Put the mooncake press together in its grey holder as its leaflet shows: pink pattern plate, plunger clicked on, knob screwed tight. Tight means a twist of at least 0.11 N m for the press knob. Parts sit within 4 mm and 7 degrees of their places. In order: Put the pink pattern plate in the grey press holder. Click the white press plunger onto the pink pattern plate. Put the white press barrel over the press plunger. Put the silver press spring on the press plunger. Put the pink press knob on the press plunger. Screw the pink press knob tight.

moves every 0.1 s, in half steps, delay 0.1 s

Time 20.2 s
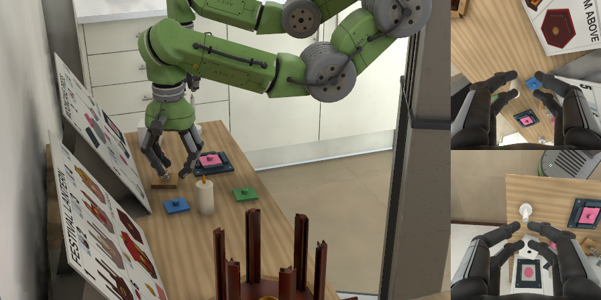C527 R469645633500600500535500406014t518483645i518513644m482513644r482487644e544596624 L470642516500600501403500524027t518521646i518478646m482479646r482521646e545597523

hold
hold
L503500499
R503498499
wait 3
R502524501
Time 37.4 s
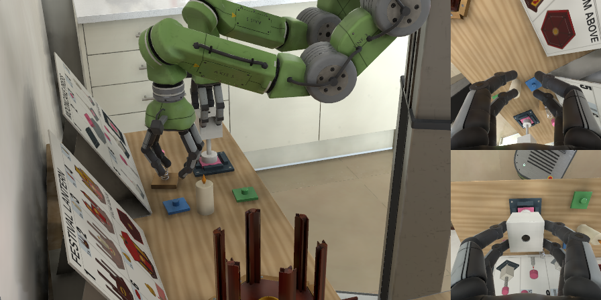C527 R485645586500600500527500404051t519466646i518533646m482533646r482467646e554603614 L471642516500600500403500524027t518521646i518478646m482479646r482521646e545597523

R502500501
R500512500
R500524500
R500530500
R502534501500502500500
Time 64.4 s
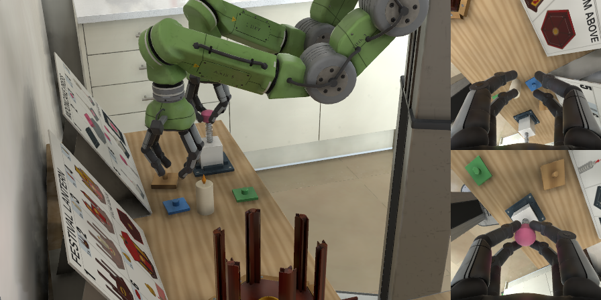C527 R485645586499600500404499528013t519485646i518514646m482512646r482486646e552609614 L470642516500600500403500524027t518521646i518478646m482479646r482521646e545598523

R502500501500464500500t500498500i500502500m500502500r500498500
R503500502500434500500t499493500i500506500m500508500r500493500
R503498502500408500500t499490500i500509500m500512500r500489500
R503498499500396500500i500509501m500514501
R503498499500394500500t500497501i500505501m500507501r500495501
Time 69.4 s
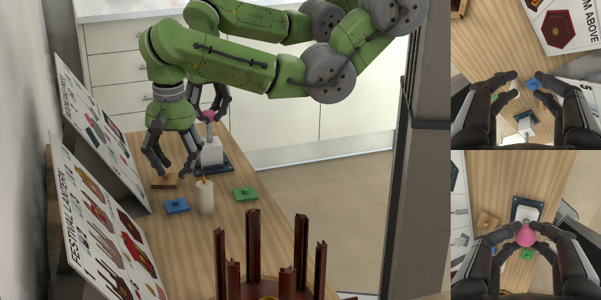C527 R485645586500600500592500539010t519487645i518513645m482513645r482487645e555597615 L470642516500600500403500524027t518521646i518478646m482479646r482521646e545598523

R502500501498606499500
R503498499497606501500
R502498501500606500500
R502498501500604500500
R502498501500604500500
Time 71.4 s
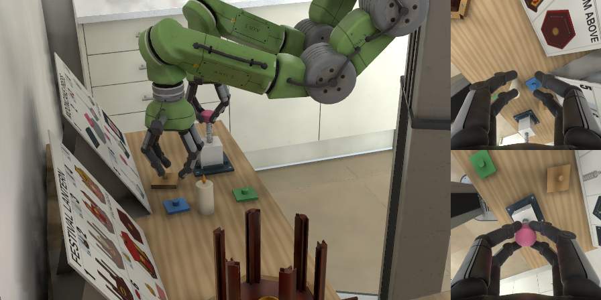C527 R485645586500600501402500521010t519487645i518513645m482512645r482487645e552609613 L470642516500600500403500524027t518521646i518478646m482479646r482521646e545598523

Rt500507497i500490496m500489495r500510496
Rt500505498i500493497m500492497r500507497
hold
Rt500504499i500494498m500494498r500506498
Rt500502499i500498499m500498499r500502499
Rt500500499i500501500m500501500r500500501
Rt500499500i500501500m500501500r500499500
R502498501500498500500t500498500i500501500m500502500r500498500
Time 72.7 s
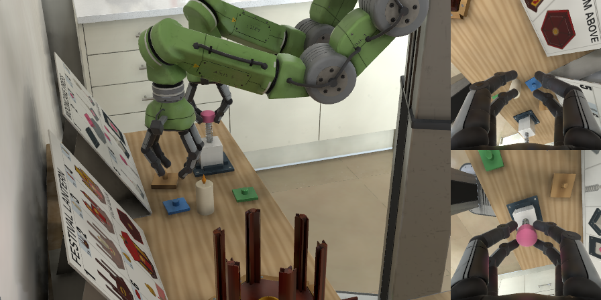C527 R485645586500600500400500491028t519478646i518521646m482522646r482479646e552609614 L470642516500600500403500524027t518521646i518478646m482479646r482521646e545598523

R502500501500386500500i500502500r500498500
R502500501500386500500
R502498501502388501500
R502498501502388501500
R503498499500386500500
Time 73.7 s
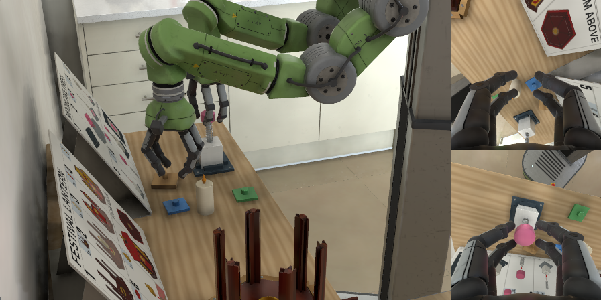C527 R485645585500600500557500418033t518476646i518525646m482524646r482475646e554604614 L470642516500600500403500524027t518521646i518478646m482479646r482521646e545598523

R502498501502388501500
R503498502502386501500
R503498499500386500500
R503500499500388500500
R502500501499388502500
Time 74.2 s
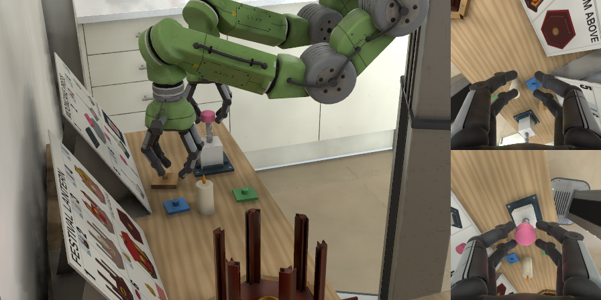C527 R485645585500600500600500507033t518476646i518525646m482524646r482475646e554600615 L470642516500600500403500524027t518521646i518478646m482479646r482521646e545598523

R502498501499388502500
R502498501502388501500
R502498501502386501500
R502500501500386500500
R502498501500388500500
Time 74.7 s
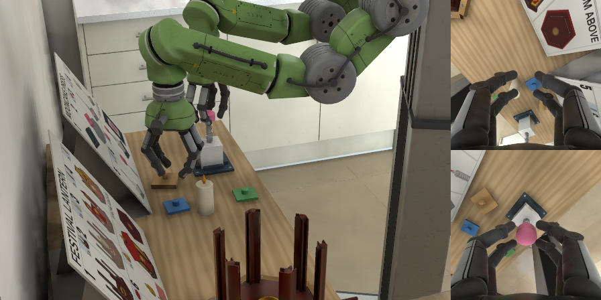C527 R485645586500600500545500589033t518476646i518525646m482524646r482475646e555596615 L470642516500600500403500524027t518521646i518478646m482479646r482521646e545598523

R503500502502392501500
R503498499499416502500e503478502 Le500502500
R502496501500446500500
R502496501500474500500
hold
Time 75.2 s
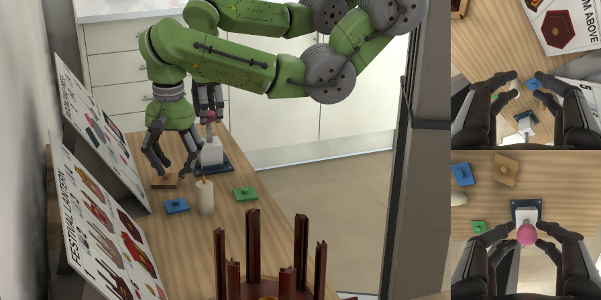C527 R485645586500600500472500596033t518476646i518525646m482524646r482475646e556592615 L470642516500600500403500524027t518521646i518478646m482479646r482521646e545598523

R502498501
hold
Rt500502500i500498500m500498500r500502500
Rt500508500i500492500m500492500r500508500
Rt500503500i500498500m500498500r500502500
Rt500504499i500493498m500493498r500507498
Rt500501500i500498500m500498500r500501500
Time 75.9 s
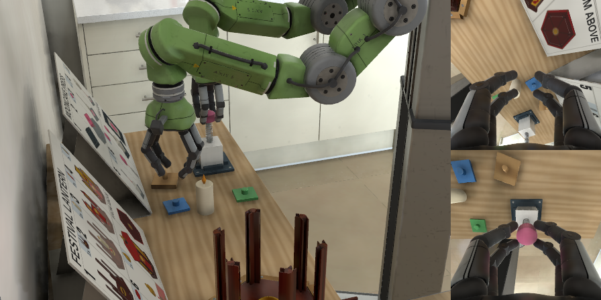C527 R485645586500600500471500596023t518481646i518520647m482520646r482480646e556592615 L470642516500600500403500524027t518521646i518478646m482479646r482521646e545598523

Rt500504501i500496501m500496501r500503501
R502500501500502500500t500503501i500497501r500502501
R502502501500516500500t500504500i500496500m500496500r500504500
R502504501499536502500t500503499i500496499m500496499r500503499
R503502499499568502500t500507497i500490496m500489495r500509496
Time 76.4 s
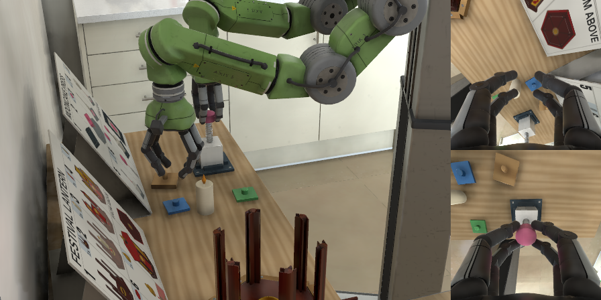C527 R485645586500600500476500597016t518484647i518516647m482517647r482483646e556592615 L470642516500600500403500524027t518521646i518478646m482479646r482521646e545598523

R503502499500596500500t500511495i500484493m500482492r500515494
R502500501500610500500t500512495i500484493m500482492r500515494
R502500501498614499500i500487494m500484493
R502498501498614499500m500485494r500512495
R503498499500614500500
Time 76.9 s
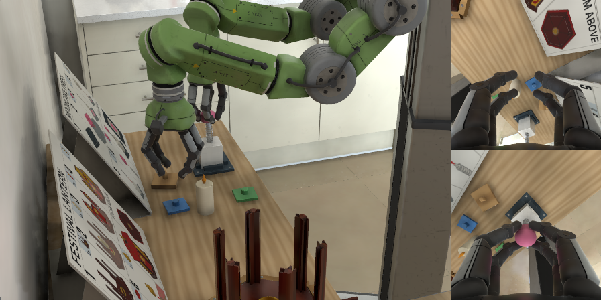C527 R485646586500600500556500583010t519486646i518512645m482514645r482487645e556596615 L470642516500600500403500524027t518521646i518478646m482479646r482521646e545598523

R503498499500612500500
R504498500498612499500
R502498501498612499500
R502500501500612500500
R502500501500614500500
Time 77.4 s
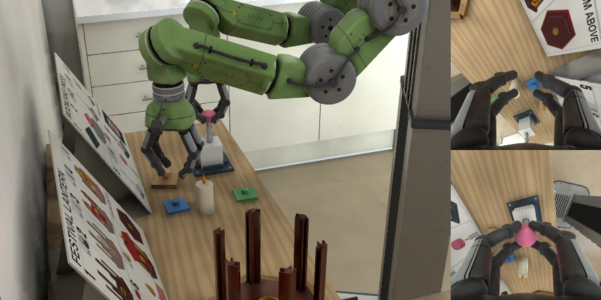C527 R485645586500600500600500495010t519486646i518512645m482514646r482487645e555599615 L470642516500600500403500524027t518521646i518478646m482479646r482521646e545598523

R502498501500614500500
R503498499497612501500
R503498499497612501500
R502498501498612499500
R502498501498612499500
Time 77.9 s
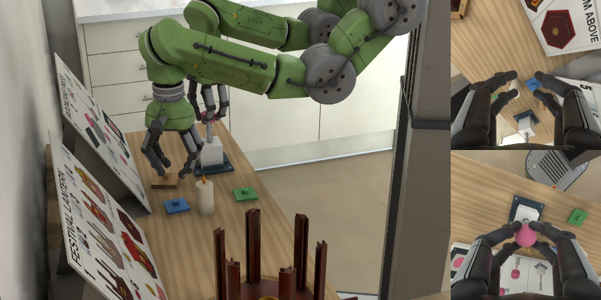C527 R485646586499600500546500411010t519486646i518512645m482514646r482487645e554603615 L470642516500600500403500524027t518521646i518478646m482479646r482521646e545598523

R502500501500612500500
R502500501500614500500
R503498499498614499500
R502498501497608501500
R502498501499586502500
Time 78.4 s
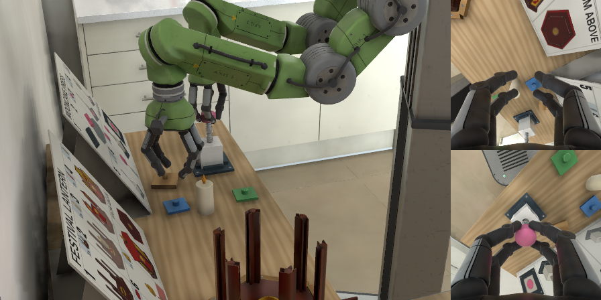C527 R485646586500600500447500415010t519486646i518512645m482514645r482487645e553606614 L470642516500600500403500524027t518521646i518478646m482479646r482521646e545598523

R502498501500562500500
R502498501500550500500
R502498501500548500500i501489495m501484493
R503498499499548502500i500487495r500512495
R503498499497548501500t499511496i500487495m500484494r500513495
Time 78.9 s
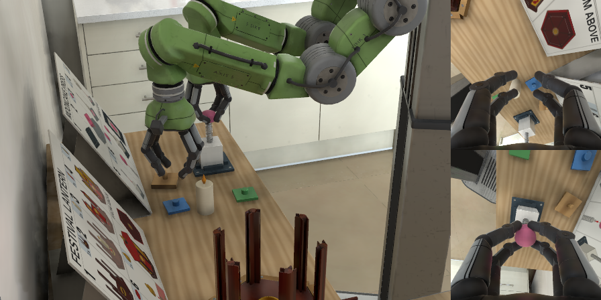C527 R485646586500600501408500460007t519487645i518511644m482513645r482489644e553608614 L470642516500600500403500524027t518521646i518478646m482479646r482521646e545598523

R502498501498548499500
R502496501500550500500
R503496502500554500500t500509497i500490496m500487496r500509497
R503496502500552500500t500507497i500492497m500490496r500507497
R502498501500538500500t499505498i500495498m500492497r500504498
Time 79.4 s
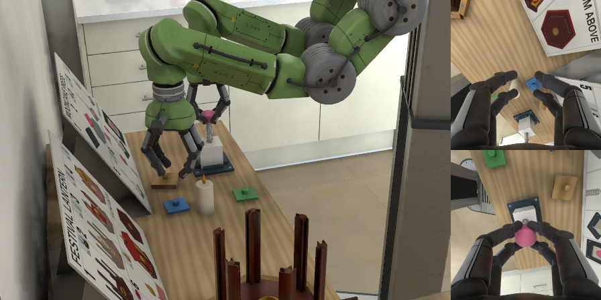C527 R485646586500600500400500499006t519488646i518510645m482512645r482491645e552609614 L470642516500600500403500524027t518521646i518478646m482479646r482521646e545598523

Rt499504499i500497499m500495498r500502499
Rt499503499i500499500m500496499r500501500
R502498501497510501500t499502499i500500501m500498499r500500501
Rt499501500m500498500r500499501
Ri500501501m500499500
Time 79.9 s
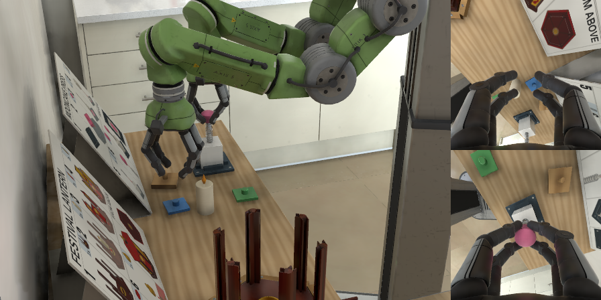C527 R485646586500600500401500512007t519487646i518510645m482512646r482489645e552609614 L470642516500600500403500524027t518521646i518478646m482479646r482521646e545598523

Ri500501500r500498500
Rt499496500i500506500m500504500r500494501
R504498500500504500500t499488500i500514501m500513501r500486501
Rt499483500i500519501m500519500r500482501
Rt500485500i500519501m500517500r500481501
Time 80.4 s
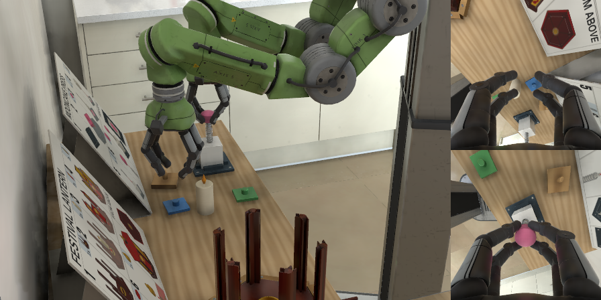C527 R485645586500600500401500515014t519483647i518514645m482515646r482486645e552609614 L470642516500600500403500524027t518521646i518478646m482479646r482521646e545598523

R502500501500500500500t499489500i500510500m500510500r500485501
Rt499493499r500489500
Rt500497500r500495500
Rt500502500r500501500
Rr500504500
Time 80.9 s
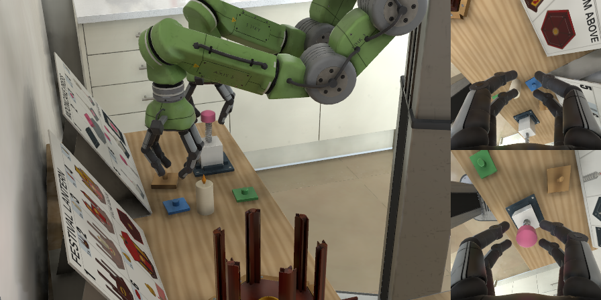C527 R485646586500600500401500515049t518466646i518531646m482531647r482465646e552609614 L470642516500600500403500524027t518521646i518478646m482479646r482521646e545598523

R502498501
R502492501t500501500
R502484501
R502468501
R503454502
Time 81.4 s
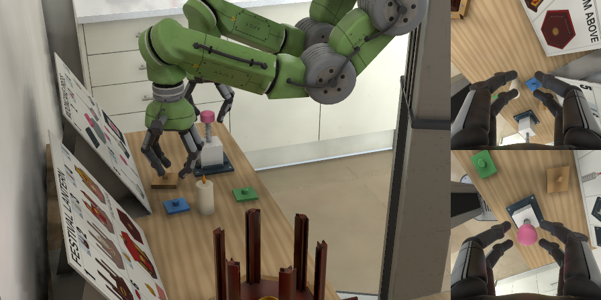C527 R485644586500600500401500515046t518469646i518531646m482531647r482468646e552608614 L470642516500600500403500524027t518521646i518478646m482479646r482521646e545598523

R500444507
R499444518
R494458543
R485474568
R483484580
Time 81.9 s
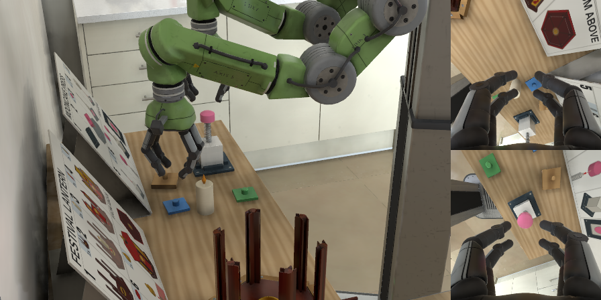C527 R484632590500600500401500515046t518469646i518531646m482531647r482468646e552598615 L471642515500600500403500524027t518521646i518478646m482479646r482521646e545598523

R484488579
R488490565
R490492548
R496494526
hold
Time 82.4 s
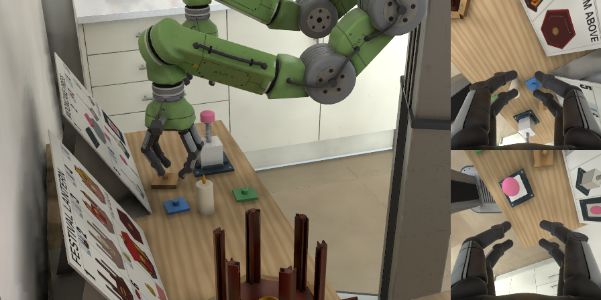C527 R480629608500600499401500515046t518469646i518531646m482531647r482468646e551594618 L470642516500600500403500524027t518521646i518478646m482479646r482521646e545598523

hold
hold
hold
hold
hold
